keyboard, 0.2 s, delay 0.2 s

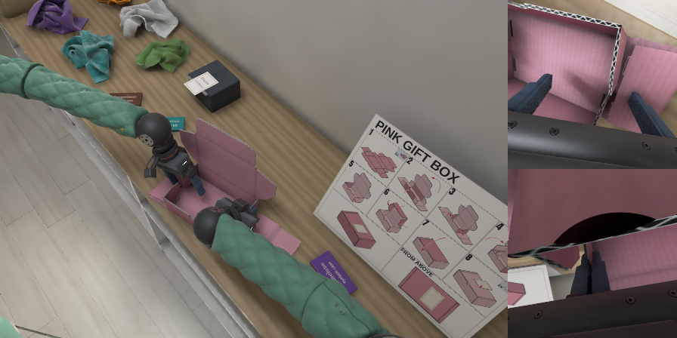R -8 985 554, 43 69 58, -81 0 59, 3. L -195 989 639, 30 93 -22, -75 37 55, 110. Base. Camera 1037, 0 82 58, 100 0 0

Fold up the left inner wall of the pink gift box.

R> x3 L> a12 r17 w8 i2 q1 j2
